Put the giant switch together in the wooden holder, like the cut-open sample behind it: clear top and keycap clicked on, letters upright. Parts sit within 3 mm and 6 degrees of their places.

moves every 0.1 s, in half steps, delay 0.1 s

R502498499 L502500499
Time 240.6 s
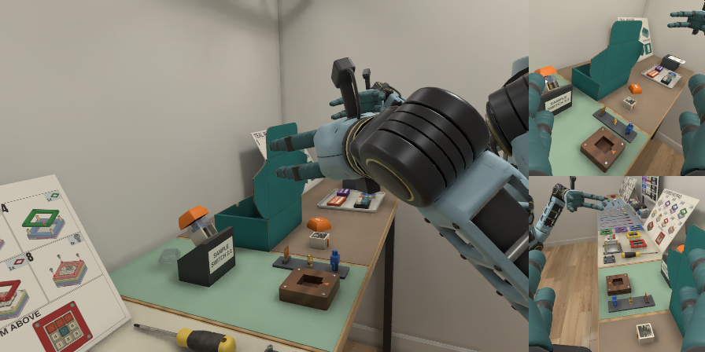C512 R564509491448513415415508553112t519434631i519566631m481566631r481434631e649540503 L523518369484511598597481518112t519566631i519434631m481434631r481566631e587565309

B495500500
B483500500
B470500500
B467500501
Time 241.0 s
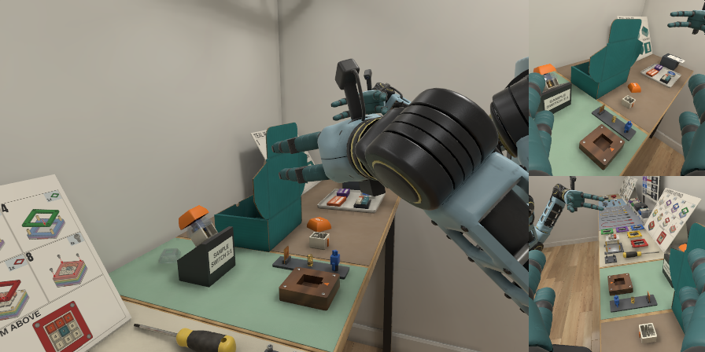C512 R566510489449513415415508553112t519434631i519566631m481566631r481434631e652540501 L525519367484511598596481518112t519566631i519434631m481434631r481566631e590565307

B477500501
R498502501 L498500501
hold
hold
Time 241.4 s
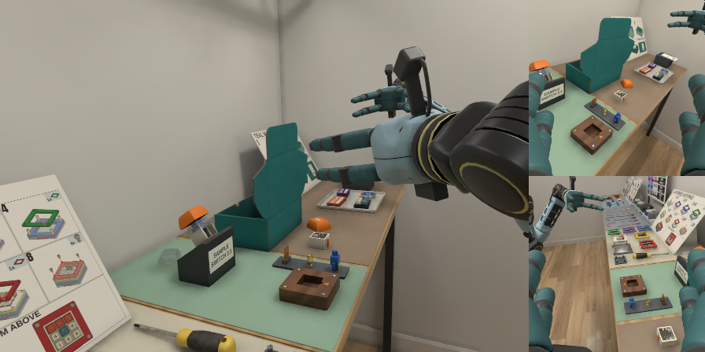C512 R576508481448513415415507553112t519434631i519566631m481566631r481434631e659540494 L535518359484511598597481518112t519566631i519434631m481434631r481566631e597565301

hold
hold
hold
hold
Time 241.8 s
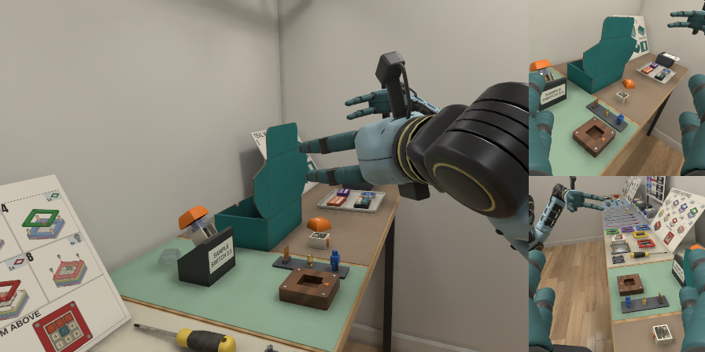C512 R574509483449513415415508552112t519434631i519566631m481566631r481434631e659540495 L533518361484511598597481518112t519566631i519434631m481434631r481566631e597565301

hold
hold
hold
hold
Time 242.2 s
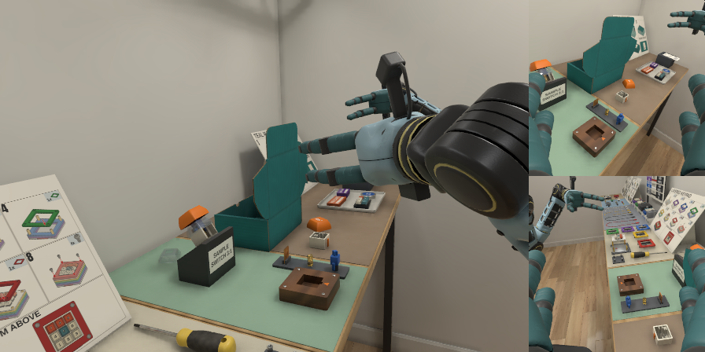C512 R573509483449513415415508552112t519434631i519566631m481566631r481434631e659540495 L532518361484511598596481518112t519566631i519434631m481434631r481566631e597565301

hold
hold
L491504514497498500500t500489500i500511500m500511500r500489500
L478508528493496500500t500488500i500512500m500512500r500488500
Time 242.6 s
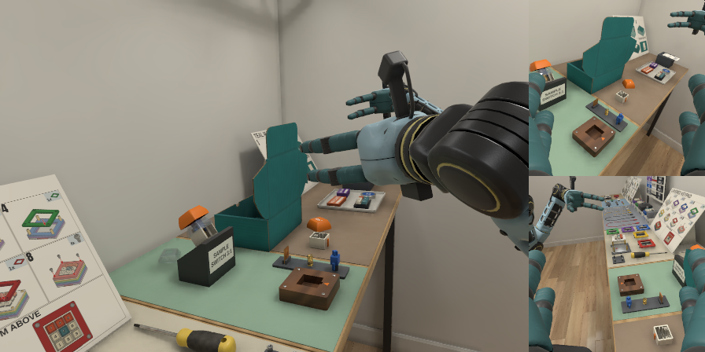C512 R574509483449513415415508552112t519434631i519566631m481566631r481434631e659540495 L533518361484511598596481518112t519566631i519434631m481434631r481566631e597565301

L450516526488496501500t500489500i500511500m500511500r500489500
L423526516487496502500t500489500i500511500m500511500r500489500
L399536507484498502500t500489500i500511500m500511500r500489500
L388544509484500502500t500489500i500511500m500511500r500489500
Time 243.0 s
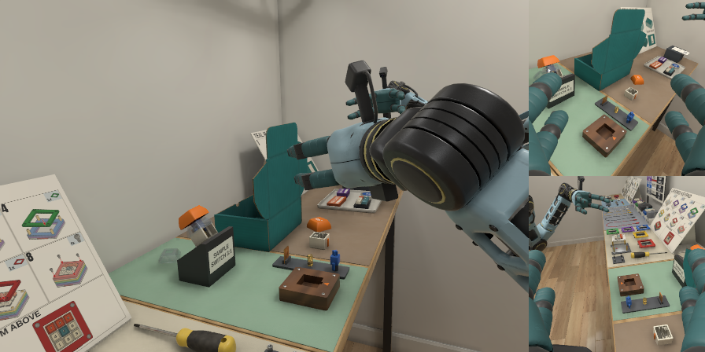C512 R574509483449513415415508553112t519434631i519566631m481566631r481434631e659540495 L521522365482518597596483521080t519547631i519451632m481451632r481549632e588562297

L397548528481502501500t500490500i500511500m500511500r500489500
L413548553481504501500t500496500i500509500m500509500r500491500
L442546584478502501500t500496500i500504500m500504500r500496500e424456484
L467544608476500500500t500499500
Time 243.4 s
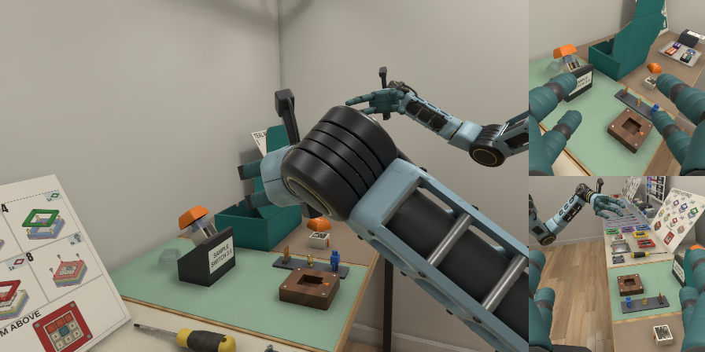C512 R573509483449513415415508553112t519434631i519566631m481566631r481434631e659540495 L507530371485526595597485520062t519539631i519461632m481461632r481539632e576558295

L492540622473496500500t500489498i500514498m500514498r500486498
L509534629471492501500t500499500i500501500m500501500r500499500
L523530631470488499500t500501500i500499500m500499500r500501500
L531526628472486498500
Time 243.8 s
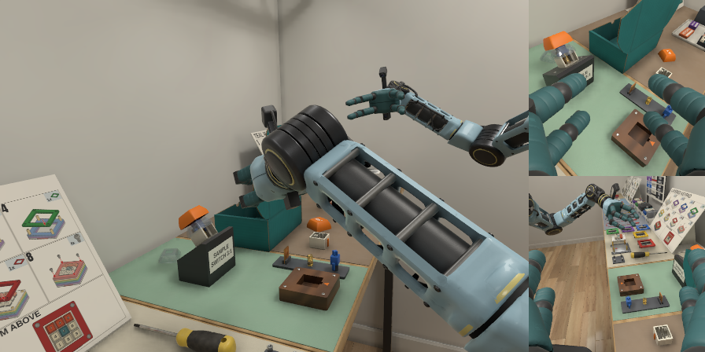C512 R574509483449513415415508553112t519434631i519566631m481566631r481434631e659540495 L505537394483543588596488525054t519535631i519465631m481465631r481535631e559545292

L531522608476484498500i500498500
L528518583480484497500m500499500
L523514562483484497500e430420533
L519514553486484498500e447496556
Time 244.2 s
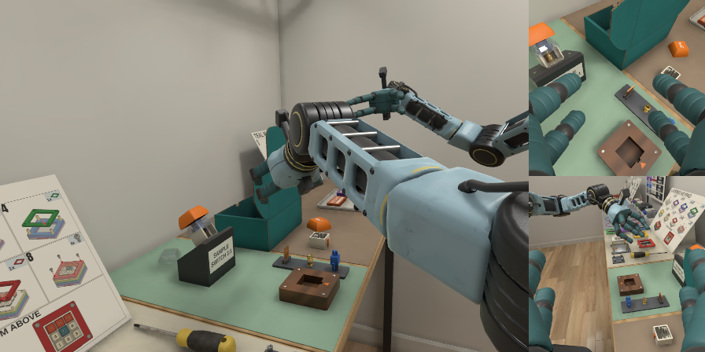C512 R574509483449513415415508553112t519434631i519566631m481566631r481434631e659540495 L509541410477554581594490533057t519537631i519463631m481463631r481537631e546529293

L522516568482480496500
L532522595478474494500
L541524618474468492500
L547524626474464492500
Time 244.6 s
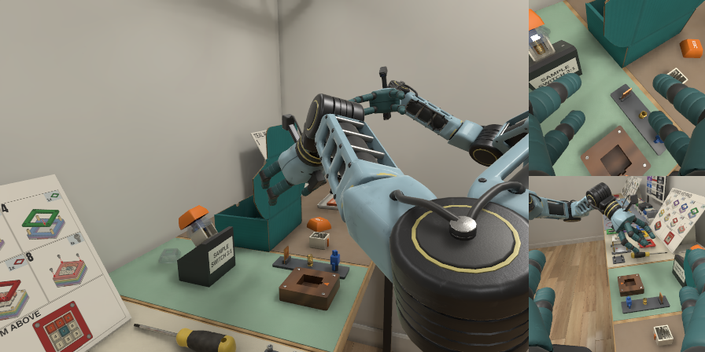C512 R574509482449513415415508552112t519434631i519566631m481566631r481434631e659540495 L512545422470563571588491546057t519537631i519463631m481463631r481537631e537535307

L551526626475460493500
L554530622478458494500
L556538618481458491500e510498681
L553546615484458492500e513470661
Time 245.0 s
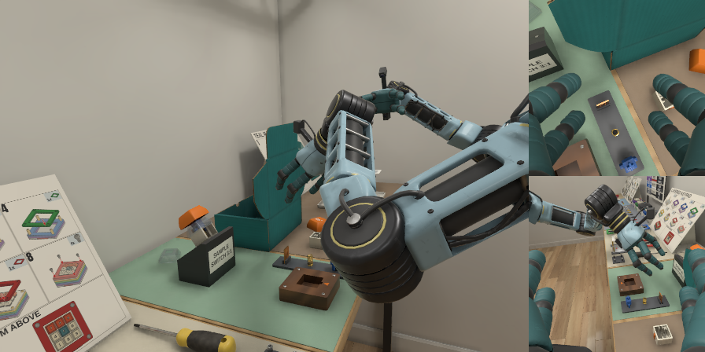C512 R574509483449513415415508552112t519434631i519566631m481566631r481434631e659540495 L520551443459574553575494566057t519537631i519463631m481463631r481537631e532544342

L550556607485460493500e516452641
L546568600487462492500e521444628
L539582585489466491500e527448609
L530594569490468490500e534460591
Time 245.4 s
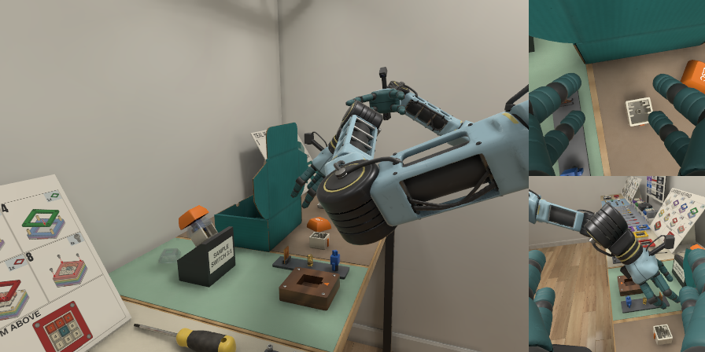C512 R574509483449513415415508552112t519434631i519566631m481566631r481434631e659540495 L529562463452581534556499583057t519537631i519463631m481463631r481537631e536536372

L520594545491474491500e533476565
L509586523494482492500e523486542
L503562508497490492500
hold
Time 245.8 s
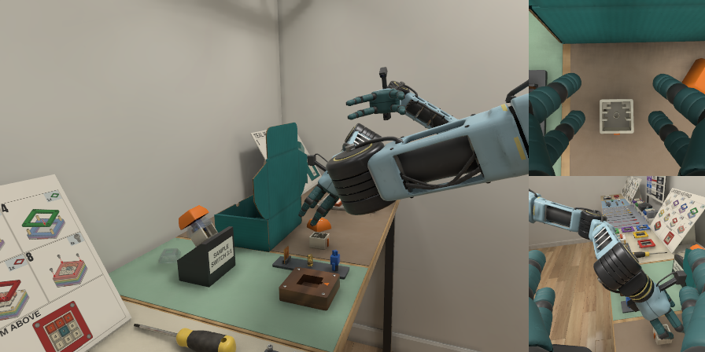C512 R574509483449513415415508552112t519434631i519566631m481566631r481434631e659540495 L531576469451584524546501589057t519537631i519463631m481463631r481537631e540532381

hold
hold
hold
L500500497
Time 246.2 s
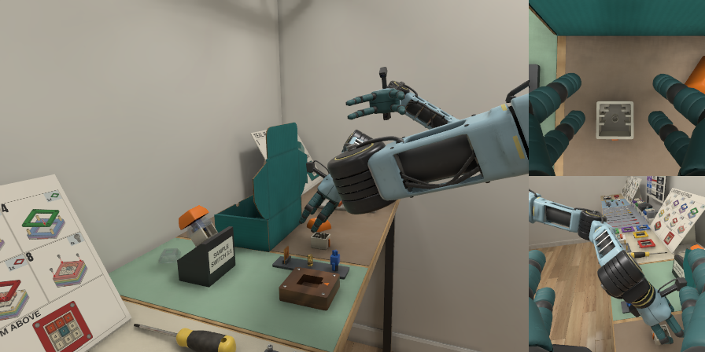C512 R574509483449513415415508552112t519434631i519566631m481566631r481434631e659540495 L531578469452585524545500590057t519537631i519463631m481463631r481537631e540532381

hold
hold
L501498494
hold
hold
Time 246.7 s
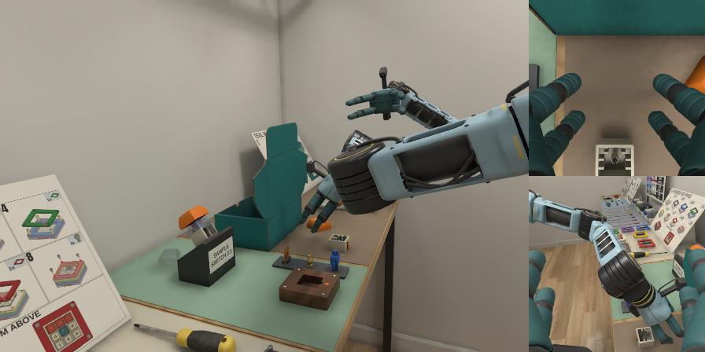C512 R574509483449513415415508552112t519434631i519566631m481566631r481434631e659540495 L531578469453585524545500589057t519537631i519463631m481463631r481537631e540533381

hold
L511484492
L525472484
L549472472
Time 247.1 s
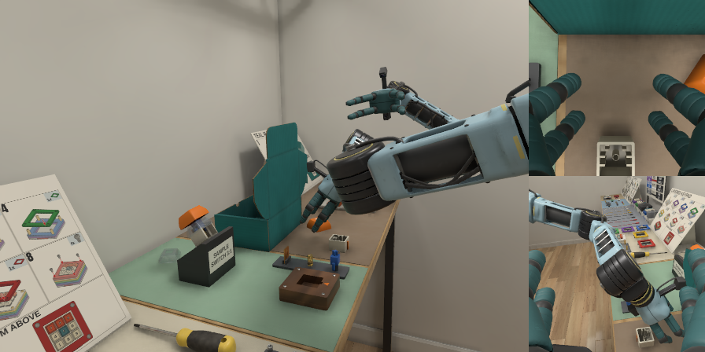C512 R574509483449513415415508552112t519434631i519566631m481566631r481434631e659540495 L532577469453585524545500590057t519537631i519463631m481463631r481537631e540532381

L565486463500498500500e494496495
L558508468e496494498
L540524476e499498498
L521524488
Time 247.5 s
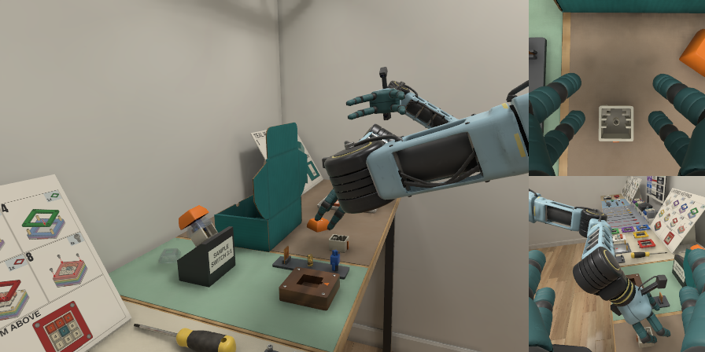C512 R574509483449513415415508552112t519434631i519566631m481566631r481434631e659540495 L541576464452585524544500590057t519537631i519463631m481463631r481537631e539532380

hold
hold
hold
hold
L500510497
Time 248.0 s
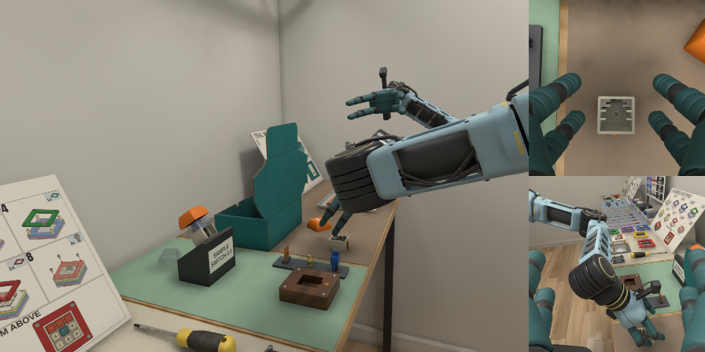C512 R574509483449513415415508552112t519434631i519566631m481566631r481434631e659540495 L543578463452585523544500590057t519537631i519463631m481463631r481537631e539532380

L499524496
L499532496
L500534497
L500530497
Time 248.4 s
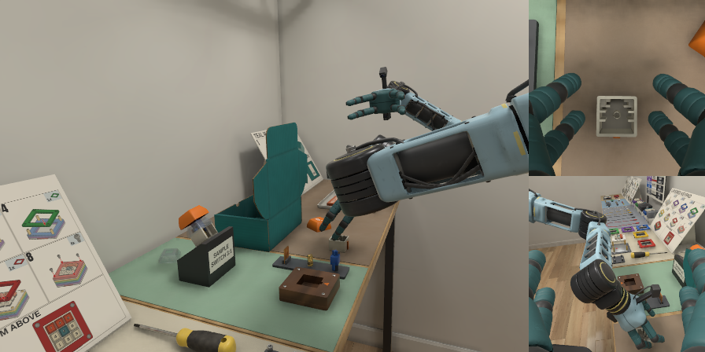C512 R574509483449513415415508552112t519434631i519566631m481566631r481434631e659540495 L543582463452585523544500590057t519537631i519463631m481463631r481537631e539533379

L500526497
L500516497
L500508497
hold
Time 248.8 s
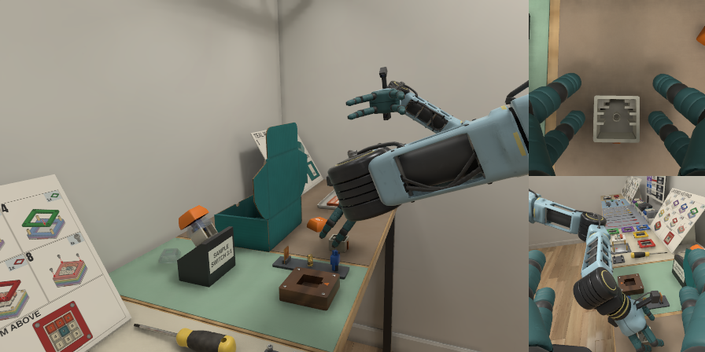C512 R574509483449513415415508552112t519434631i519566631m481566631r481434631e659540495 L543586463452585523544500590057t519537631i519463631m481463631r481537631e540535379

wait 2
Lm500507500r500493500
hold
Lm500507500r500493500
Lm500506500r500493500
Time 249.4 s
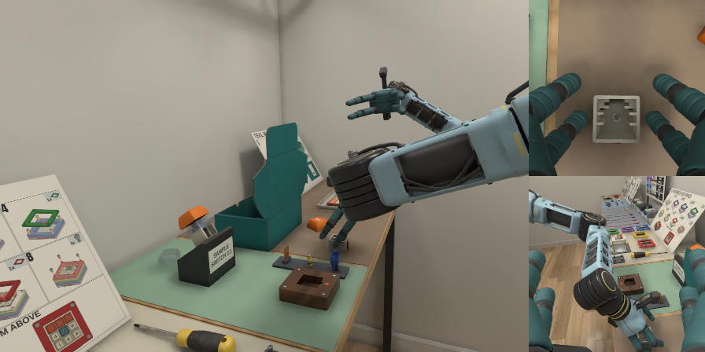C512 R574509483449513415415508552112t519434631i519566631m481566631r481434631e659540495 L543587463452585523544500590057t519537631i519463631m481468631r481532631e540535379

Lm500506500r500494500
hold
Lm500504500r500496500
Lm500506499r500494499
Lm500507499r500493499
Lm500508499
Lr500493499
hold
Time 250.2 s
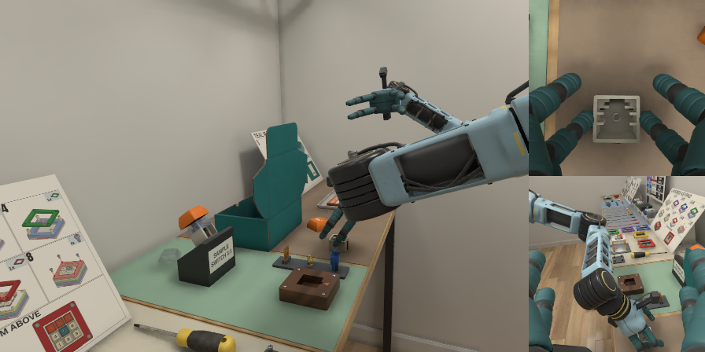C512 R574509483449513415415508552112t519434631i519566631m481566631r481434631e659540495 L543587463452585523544500590057t519537631i519463631m481473632r481527632e540535379

hold
L498478494
L496456488
L487434468
L476428446
L464434423
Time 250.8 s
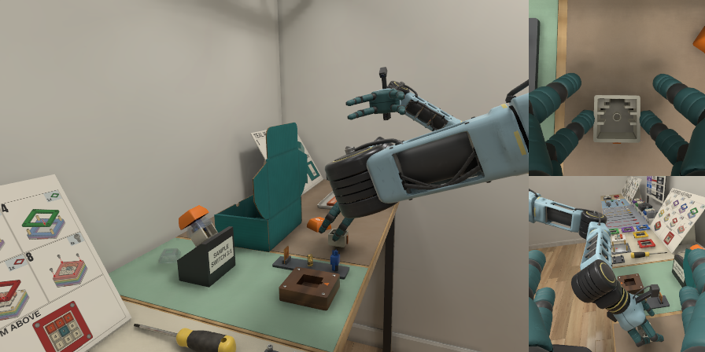C512 R574509483449512415415508552112t519434631i519566631m481566631r481434631e659540495 L542581461452585523544500590057t519537631i519463631m481473632r481527632e538533378

L455444407
L452458396
L449470392
L447480390
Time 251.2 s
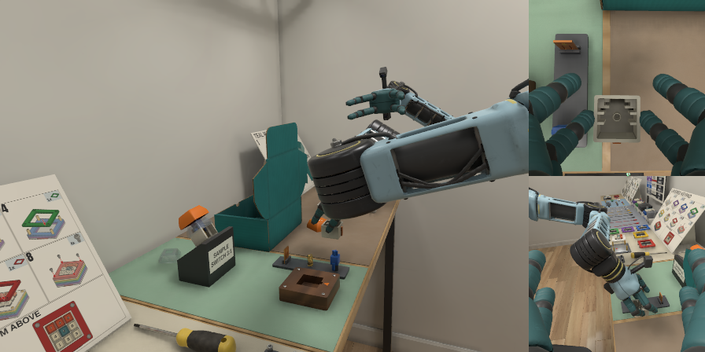C512 R574509483449512415415508552112t519434631i519566631m481566631r481434631e659540495 L535571448453585524544499590057t519537631i519463631m481473632r481527632e530529365

L449488389
L448498387
L449506389
L451518395499496498500
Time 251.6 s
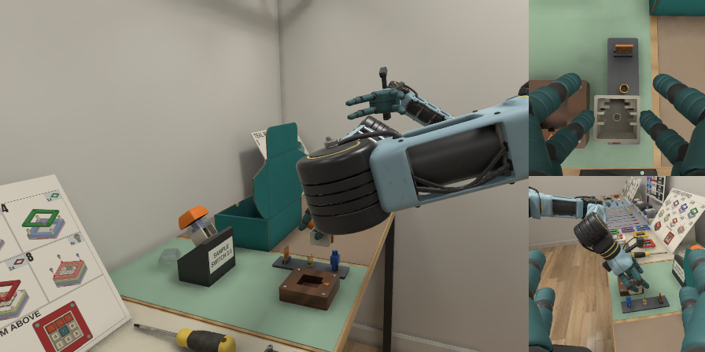C512 R574509483449512415415508552112t519434631i519566631m481566631r481434631e659540495 L527569430452585524544499590057t519537631i519463631m481473632r481527632e525527345

L456526406
L470536431
L481538457
L492528479498500501500
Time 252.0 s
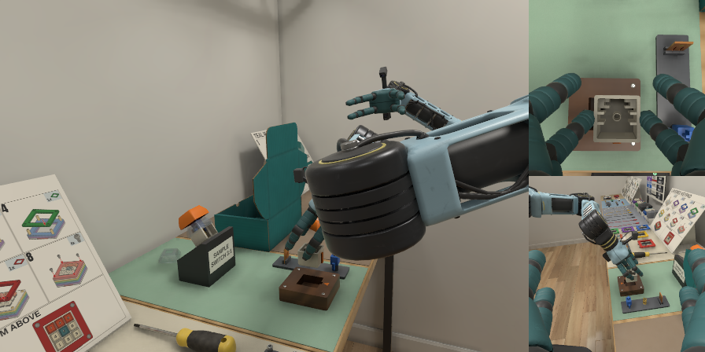C512 R574509483449513415415508552112t519434631i519566631m481566631r481434631e659540495 L519573414453585523543499590057t519537631i519463631m481473632r481527632e526525327

hold
hold
hold
hold
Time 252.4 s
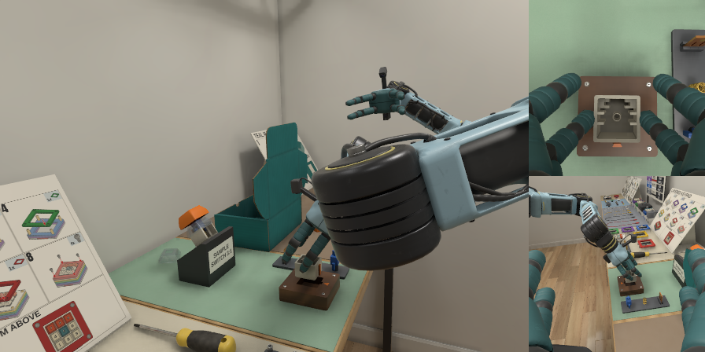C512 R574509483449513415415508552112t519434631i519566631m481566631r481434631e659540495 L518576411452585523543500590057t519537631i519463631m481473632r481527632e527526324

hold
hold
L503498500
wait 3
L503510498
L505522496
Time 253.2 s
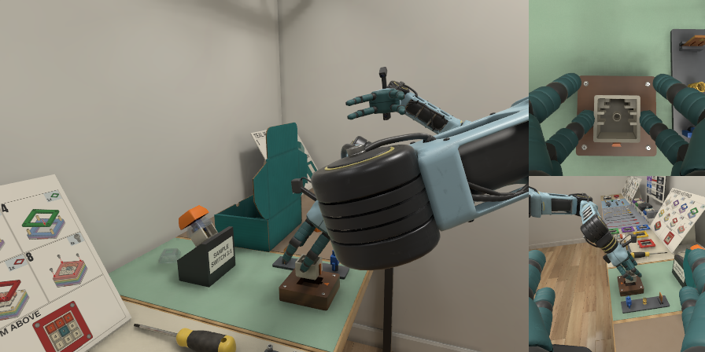C512 R574509483449513415415508552112t519434631i519566631m481566631r481434631e659540495 L518576411452585523543500590057t519537631i519463631m481473632r481527632e527526324

L505526496
L503524498
L502518499
L502516499
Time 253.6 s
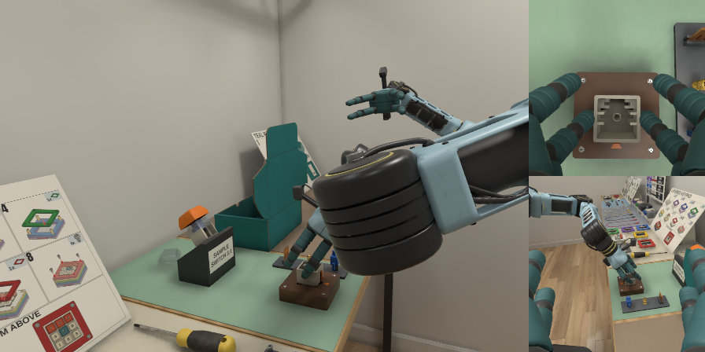C512 R574509483449513415415508552112t519434631i519566631m481566631r481434631e659540495 L518580411452585523543500590057t519537631i519463631m481473632r481527632e527527324

L502516499
L502516499
hold
hold
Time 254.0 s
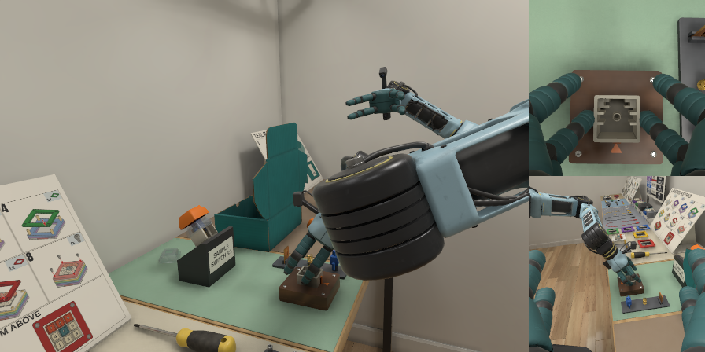C512 R574509483449513415415508552112t519434631i519566631m481566631r481434631e659540495 L518583411452585523543500590057t519537631i519463631m481473632r481527632e527528325

hold
L502500499
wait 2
Lm500493500r500507500
Lm500492501r500508501
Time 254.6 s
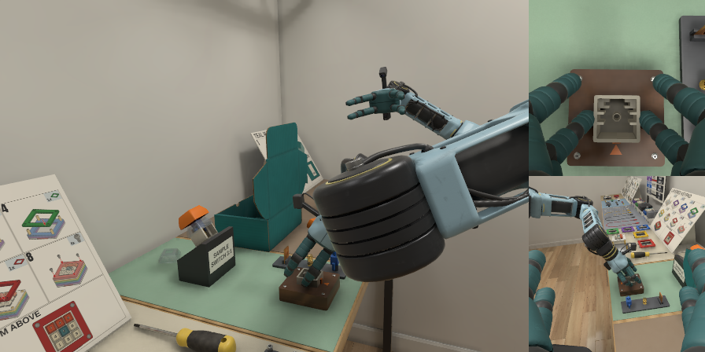C512 R574509483449513415415508552112t519434631i519566631m481566631r481434631e659540495 L518584411452585523543500590057t519537631i519463631m481473632r481527632e527529325

Lm500492501r500508501
Lm500494500r500506500
Lm500497499r500502499
Lr500501499
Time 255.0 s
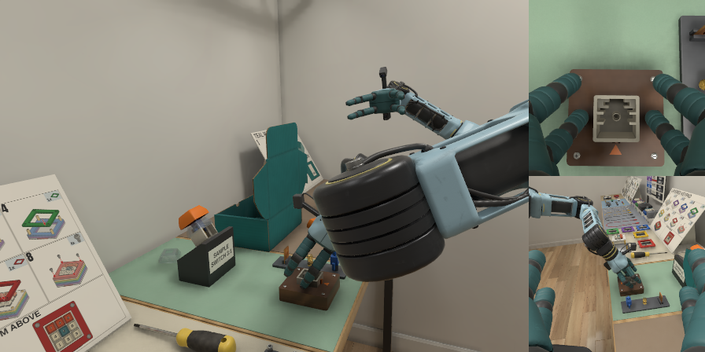C512 R574509483449513415415508552112t519434631i519566631m481566631r481434631e659540495 L518584411452585523543500590057t519537631i519463631m481465633r481535633e527529325

Lm500500499r500500499
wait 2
L500480500t500488500i500512500m500511500r500489500
L499460506
L493444525t500499499i500502499m500503499r500497499
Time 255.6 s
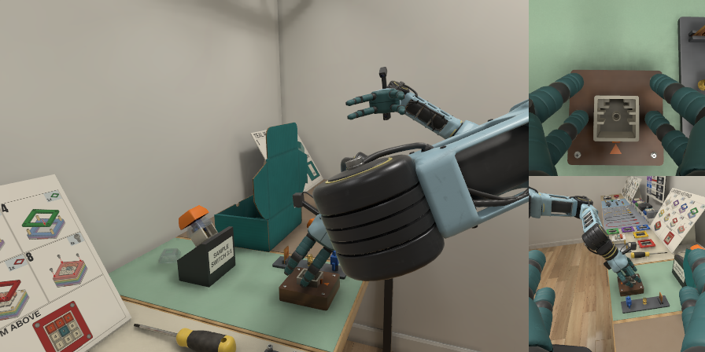C512 R574509483449513415415508552112t519434631i519566631m481566631r481434631e659540495 L518581412452585523543500590042t519528631i519471631m481471632r481529632e527528325

L487442547t500494499i500510498m500511498r500489498
L478448572t500497500i500505499m500505499r500495499
L472458592t500490498i500512497m500512497r500488497
L470472606t500501500i500499500m500499500r500501500
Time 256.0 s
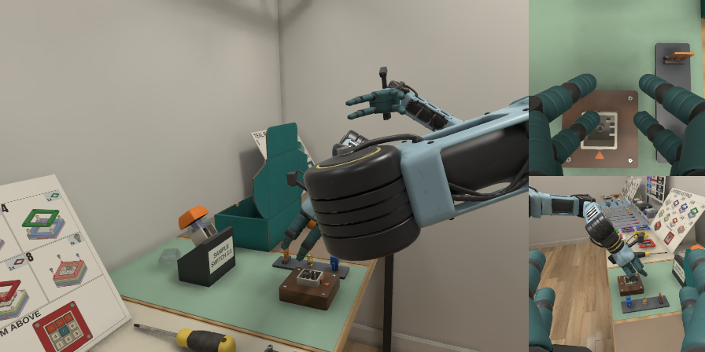C512 R574509483449513415415508552112t519434631i519566631m481566631r481434631e659540495 L516573420452585522543500590032t519525631i519476630m481477630r481523630e526527331

L470482608t500501501i500498501m500497501r500503501
L472496602
L475508588
L483522562
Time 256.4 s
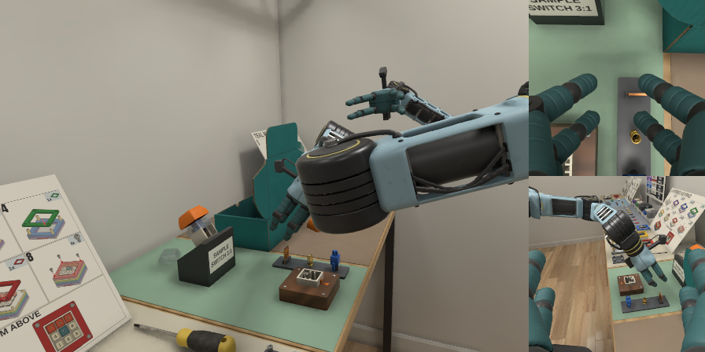C512 R574509483449513415415508552112t519434631i519566631m481566631r481434631e659540495 L510571440453585522543500590032t519525631i519476631m481476631r481524631e526527351

L489530535
L493524515
L498514504
hold
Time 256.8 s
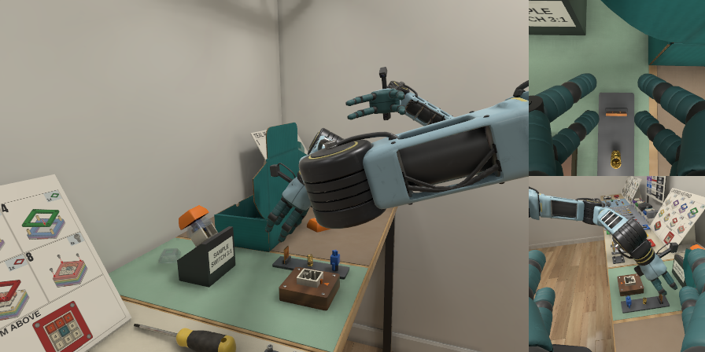C512 R574509483449513415415508552112t519434631i519566631m481566631r481434631e659540495 L508575445452585522543500590033t519525631i519476631m481476631r481524631e527528356

hold
hold
L500512497
L500524497501502502500
L500532497
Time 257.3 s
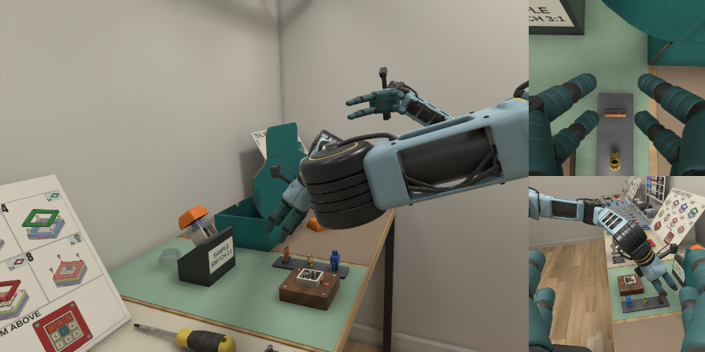C512 R574509483449513415415508552112t519434631i519566631m481566631r481434631e659540495 L508576445452585523543500590033t519525631i519476631m481476631r481524631e527529356

L500532497
L500528497
L500526497
hold
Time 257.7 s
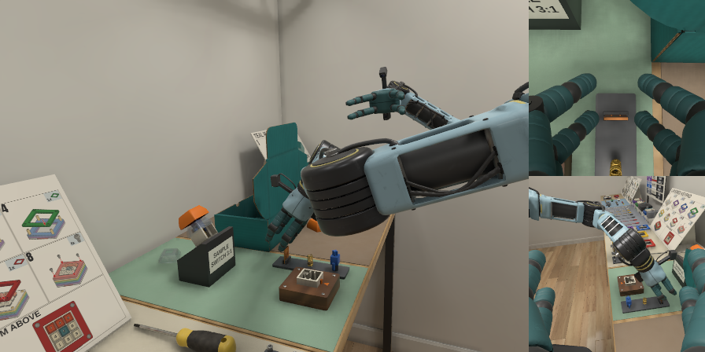C512 R574509483449513415415508552112t519434631i519566631m481566631r481434631e659540495 L508581445452585523544500590033t519525631i519476631m481476631r481524631e527531355

L502508496
hold
hold
hold
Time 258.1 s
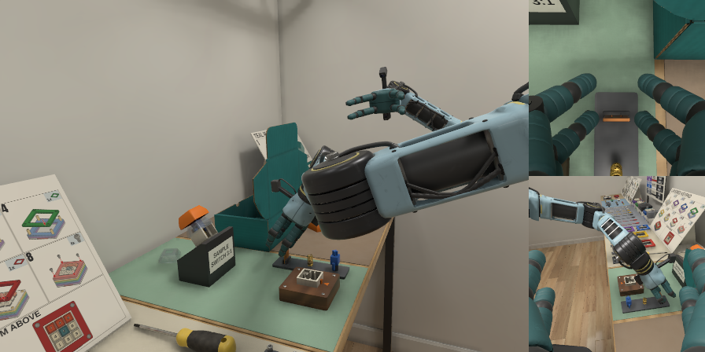C512 R574509483449513415415508552112t519434631i519566631m481566631r481434631e659540495 L508584444452585523544500590033t519525631i519476631m481476631r481524631e528532355

Lm500502501r500498501
hold
Lm500502500
Lm500503500r500497500
Lm500504500r500496500
Lm500503500
Lm500504499r500496499
hold
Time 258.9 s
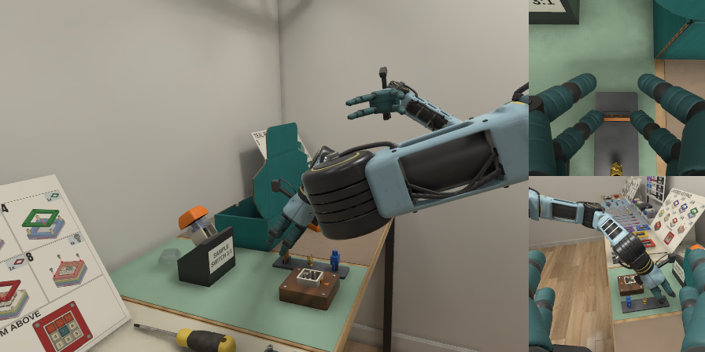C512 R574509483449513415415508552112t519434631i519566631m481566631r481434631e659540495 L508584444452585523544500590033t519525631i519476631m481480632r481519632e528532355

Lm500504499r500496499
Lr500495499
Lm500504499
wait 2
L500480497
L501460494
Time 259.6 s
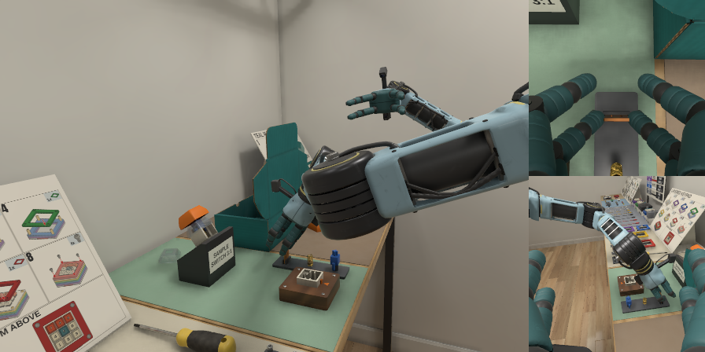C512 R574509483449513415415508552112t519434631i519566631m481566631r481434631e659540495 L508584444452585523544500590033t519525631i519476631m481481631r481518632e528532355

L505444479
L511440460
L515444432
L520452412
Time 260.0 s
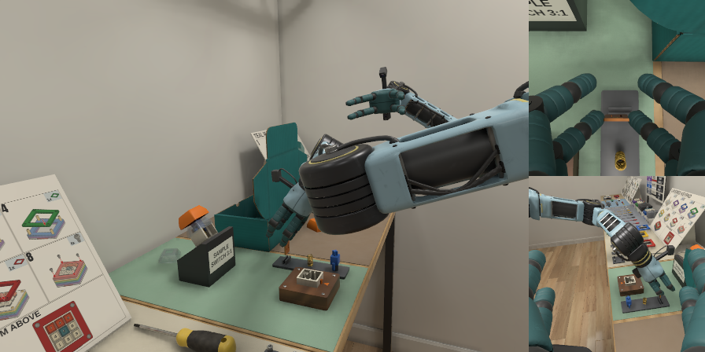C512 R574509483449512415415508552112t519434631i519566631m481566631r481434631e659540495 L509576442452584524544500590033t519525631i519476631m481481631r481518632e526529353

L523466395
L523478389
L523494395
L521508406
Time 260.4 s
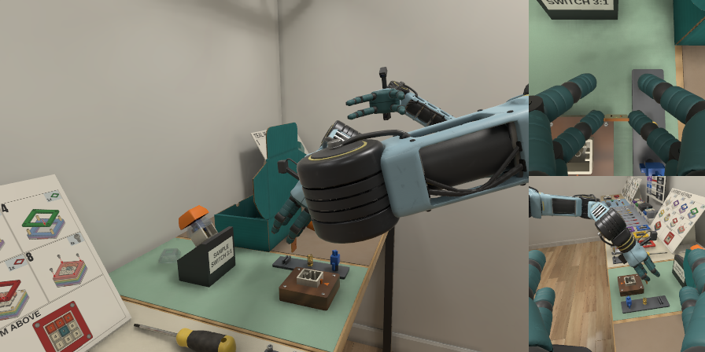C512 R574509483449513415415508552112t519434631i519566631m481566631r481434631e659540495 L512569426452584524544499590033t519525631i519476631m481481631r481518632e525526338

L517522431
L511530457
L506524478
L503514490
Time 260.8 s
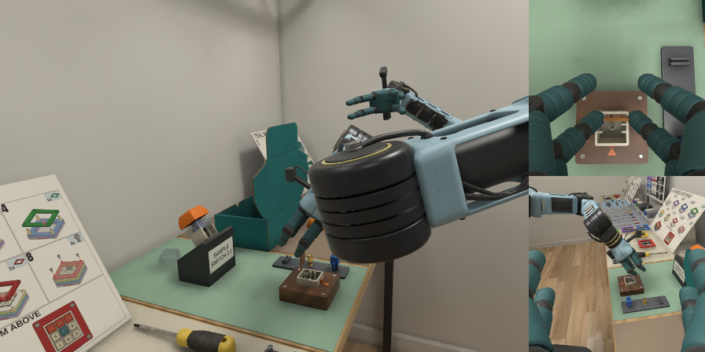C512 R574509483449513415415508552112t519434631i519566631m481566631r481434631e659540495 L515572414452584524544500590033t519525631i519476631m481481631r481518632e526525326

hold
hold
hold
L502508499
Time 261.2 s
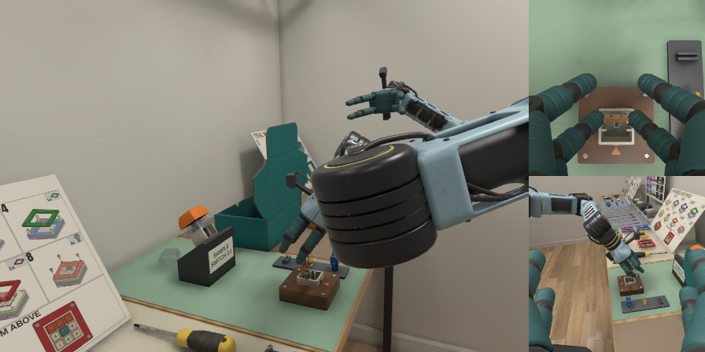C512 R574509483449513415415508552112t519434631i519566631m481566631r481434631e659540495 L515574413452584523544500590033t519525631i519476631m481481631r481518632e527526325

L502518499497500500500
L502522499
L502522499
L502518499
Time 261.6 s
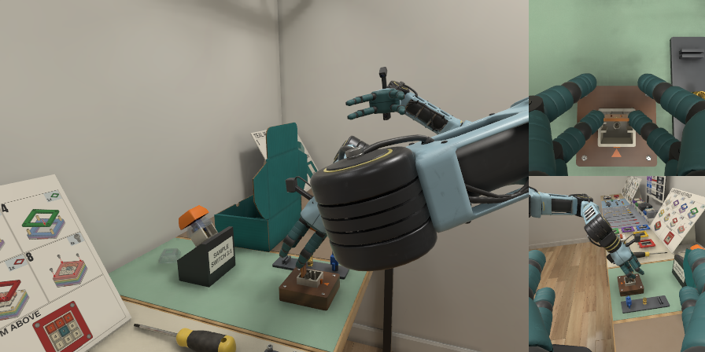C512 R574509483449513415415508552112t519434631i519566631m481566631r481434631e659540495 L515577413452585522544501590033t519525631i519476631m481481631r481518632e527527326

L502516499
L502516499
L502516499
hold
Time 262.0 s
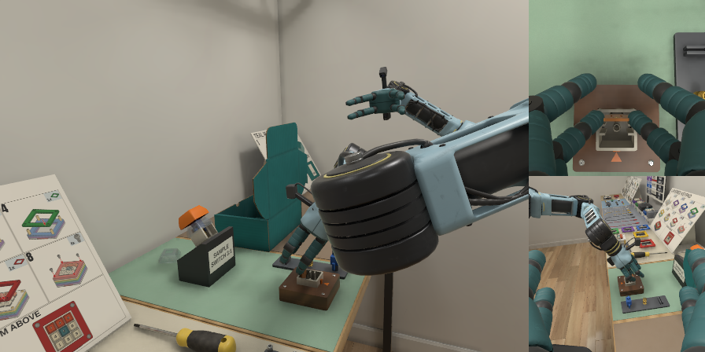C512 R574509483449513415415508552112t519434631i519566631m481566631r481434631e659540495 L515580413452585522544501590033t519525631i519476631m481481631r481518632e527528326

hold
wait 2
Lm500501500r500498500
Lm500501500r500501500
Lt500502500i500498500m500498500r500502500
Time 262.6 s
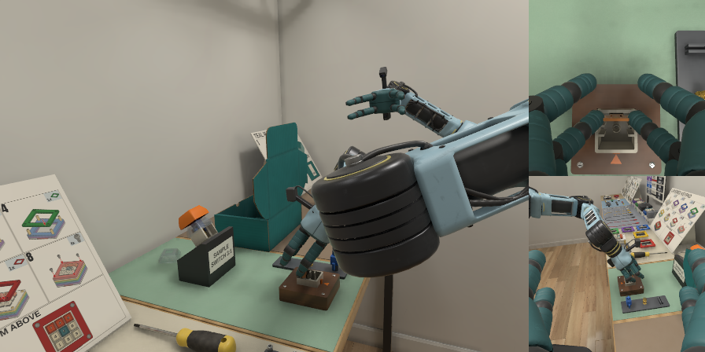C512 R574509483449513415415508552112t519434631i519566631m481566631r481434631e659540495 L515581413452585522544501590033t519525631i519476631m481481632r481518632e527528326

Lt500504500i500496500m500496500r500504500
Lt500502500i500499500
Lm500495500r500505500
Lm500496500r500506500
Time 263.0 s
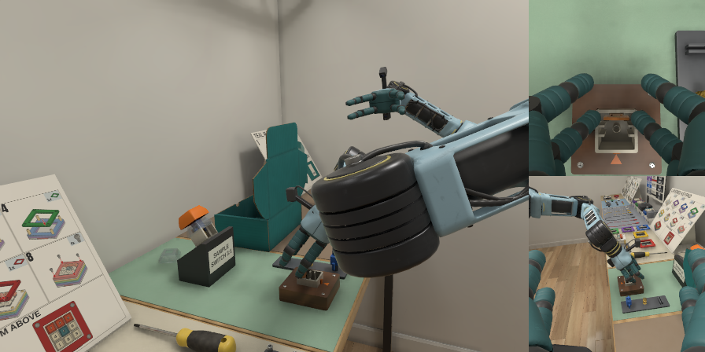C512 R574509483449513415415508552112t519434631i519566631m481566631r481434631e659540495 L515581413452585522544501590037t519527631i519474631m481477632r481522632e527528326

Lm500497499
Li500499500r500503499
Lr500501499
Lt500499500
hold
